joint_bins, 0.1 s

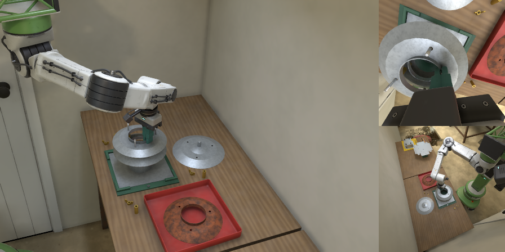R joints 85 97 -115 116 -94 64 -162, 635 -194 163, 0 0 -100, 22 -98 0, 3. Torso joints 558. Base. Camera 5 -1141 1044, 54 61 -58, 78 -63 6

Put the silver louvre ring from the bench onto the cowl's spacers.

127 127 127 127 126 127 129 0 128 128 128 128
